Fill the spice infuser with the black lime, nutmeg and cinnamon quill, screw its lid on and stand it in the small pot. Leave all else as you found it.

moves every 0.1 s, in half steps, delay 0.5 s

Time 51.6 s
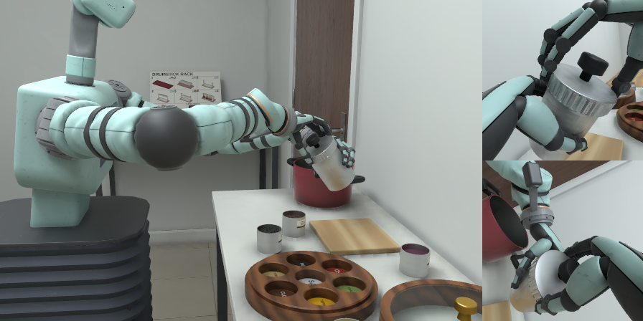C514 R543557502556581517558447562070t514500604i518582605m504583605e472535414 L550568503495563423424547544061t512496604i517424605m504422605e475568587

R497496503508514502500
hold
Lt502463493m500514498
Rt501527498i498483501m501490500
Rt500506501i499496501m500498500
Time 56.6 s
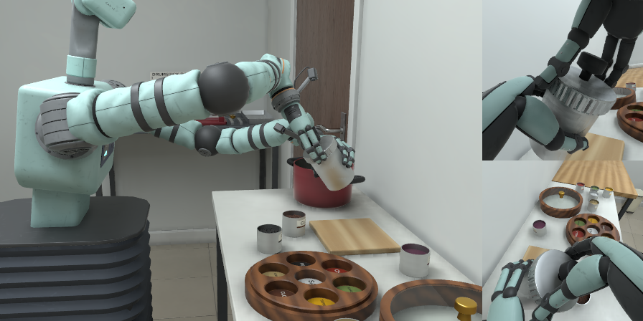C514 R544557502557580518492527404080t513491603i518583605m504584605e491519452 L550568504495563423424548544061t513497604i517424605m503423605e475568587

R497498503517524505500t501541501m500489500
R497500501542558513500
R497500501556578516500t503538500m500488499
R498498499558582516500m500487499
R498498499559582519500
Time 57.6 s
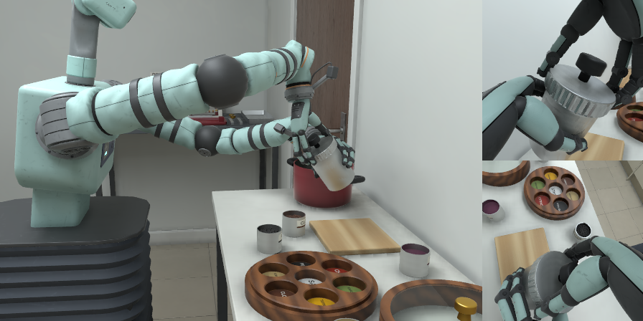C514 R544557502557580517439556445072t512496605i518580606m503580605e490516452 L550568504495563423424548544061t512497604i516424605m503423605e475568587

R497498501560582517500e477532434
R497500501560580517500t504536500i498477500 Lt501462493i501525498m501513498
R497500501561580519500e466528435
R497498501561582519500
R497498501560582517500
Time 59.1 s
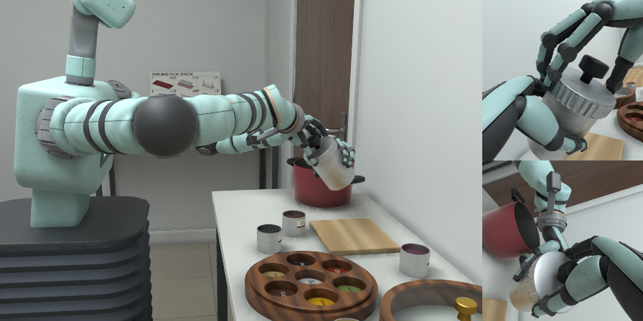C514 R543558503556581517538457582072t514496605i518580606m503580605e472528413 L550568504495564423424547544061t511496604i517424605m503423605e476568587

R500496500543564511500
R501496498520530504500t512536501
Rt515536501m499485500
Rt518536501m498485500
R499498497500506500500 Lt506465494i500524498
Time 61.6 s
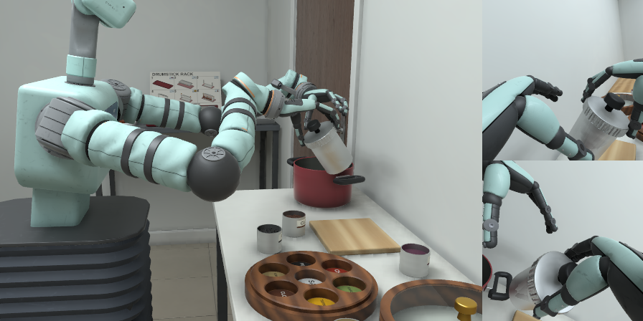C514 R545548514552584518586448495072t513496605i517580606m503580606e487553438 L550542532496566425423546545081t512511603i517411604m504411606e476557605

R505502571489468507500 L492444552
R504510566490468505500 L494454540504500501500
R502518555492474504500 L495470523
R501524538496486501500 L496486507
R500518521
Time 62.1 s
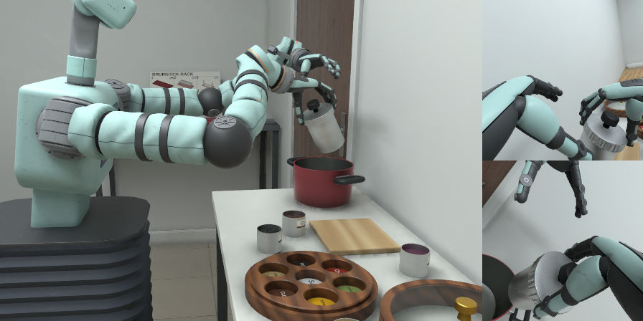C514 R546541532540590519585456528072t512496605i517580606m503580606e492542449 L549522551496569428424545548081t512511603i517411604m504411606e475543614

R498506506 L497496497
hold
hold
hold
hold
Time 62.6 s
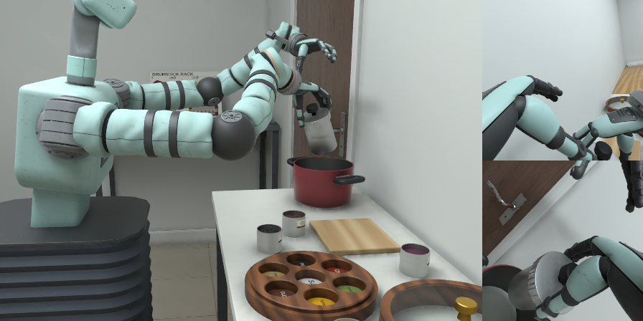C514 R547546547532593519579463549072t511496605i517580606m503580606e494541461 L548514559495571430424543549081t512511603i517411604m504411606e475535616

Rt502534500
L497498497
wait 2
R498500499499500502500
R508520507494500511500
R521544513487500521500
R529558515483500526500
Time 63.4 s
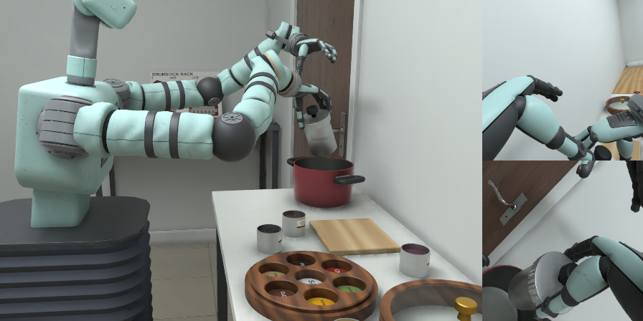C514 R547546548532593520579462549072t511496605i517580606m503580606e494542461 L548514559495571430424543548081t512511603i517411604m504411606e475535616

R528562517483500528500
R523566514483500528500
R516566509483500526500t503534500
R507562504489500515500
R500554500
R499542497
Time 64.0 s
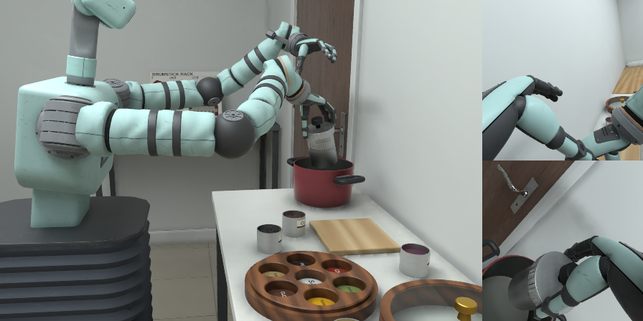C514 R551556550518598512583478552072t511496605i517580606m503580606e494542469 L548514559495571430424543548081t512511603i517411604m504411606e475535616

R497530497
R497514497
hold
Rt500533500i498476500
hold
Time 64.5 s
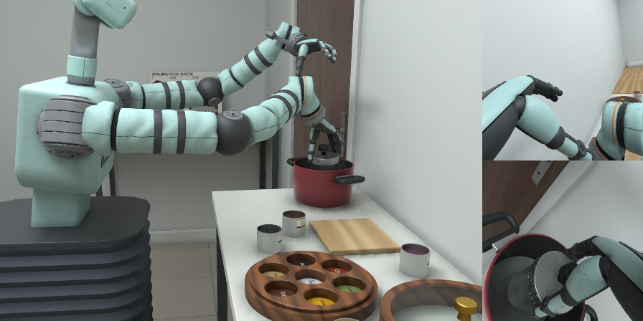C514 R555575552500600500585501553071t513496605i517580606m503580606e493544481 L548514559495571429424543548081t512511603i517411604m504411606e475535616

Rt500525502i499482501m501489500
Rt500508501i500494501m501496500
Rt500499500i500501500m500501500
Ri500501500
R497498497t500499500i500501500m500502500
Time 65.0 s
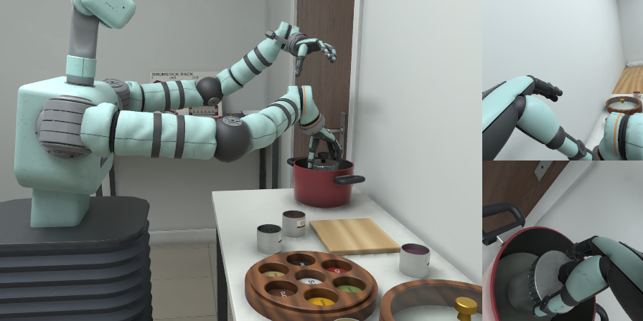C514 R555579553500600500585500553071t514496605i517580606m503580606e493547480 L548514559495571429424543548081t512511603i517411604m504411606e475535616

Ri499501500m500502500
R497494497t500498499i499504499m500507500
R497478497t499497499i500505499
R495460496
R490444493503500497500 L497496497
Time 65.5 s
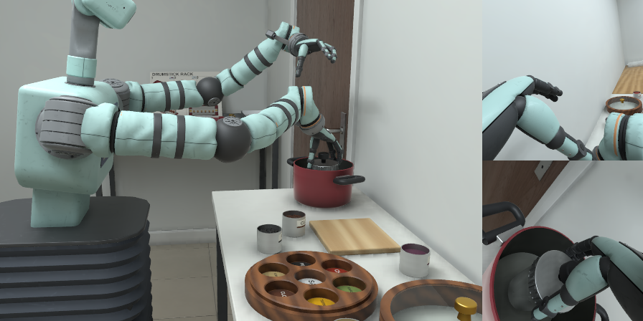C514 R555579553500600500585500553077t514493604i518583605m503582606e493547480 L548514559495571430424543548081t512511603i517411604m504411606e475535616

R485436489507500492500
R478438485512500483500
R471446480514500477500e504500440
R465452477517500474500
R463456478517500474500
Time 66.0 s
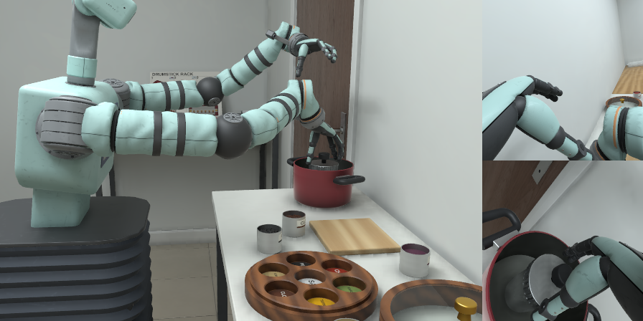C514 R555574552500600500585500553081t513490603i518589604m503589606e493545480 L548514559495571430424543548081t512511603i517411604m504411606e475535616

R467460479515500478500
R470466482512500481500
R481480488508500488500
hold
hold
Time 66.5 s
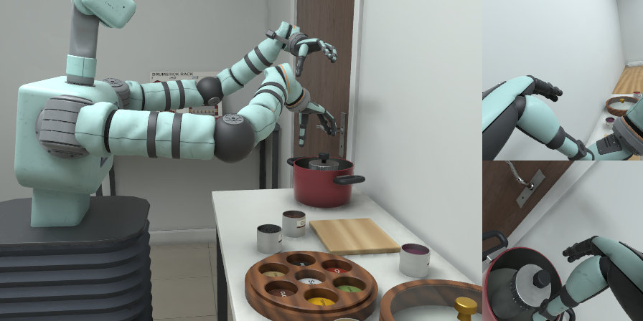C514 R549559548520597512582476551081t513489603i518589604m503589606e494544466 L548514559495571430424543548081t512511603i517411604m504411606e475535616

hold
hold
hold
hold
hold
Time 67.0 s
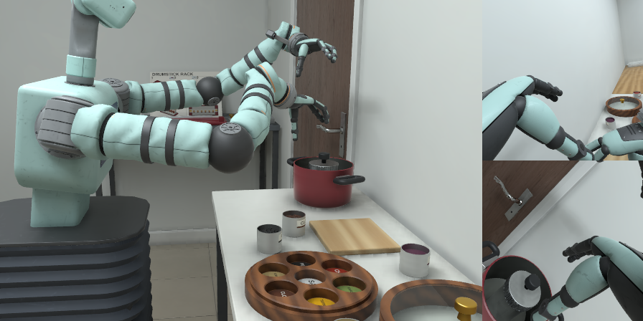C514 R544553545532593520579462549081t513489603i518589604m503589606e493546457 L548514559495571430424543548081t512511603i517411604m504411606e475535615

hold
hold
hold
hold
hold
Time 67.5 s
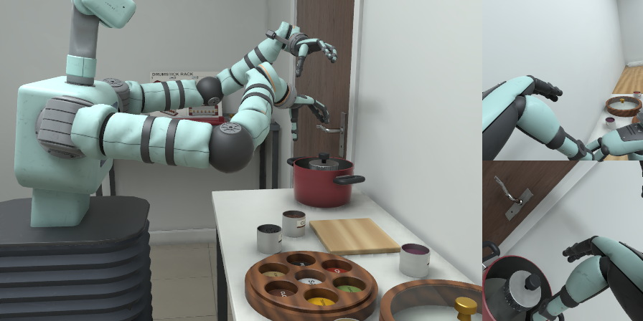C514 R544553545532593520579462549081t513489603i518589604m503589606e493546457 L548514559495571430424543548081t512511603i517411604m504411606e475535615

hold
hold
hold
hold
hold
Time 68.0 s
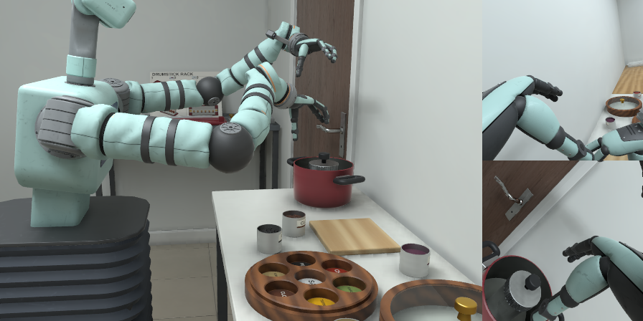C514 R544553545532593520579462549081t513489603i518589604m503589606e493546457 L548514559495571430424543548081t512511603i517411604m504411606e475535615

done
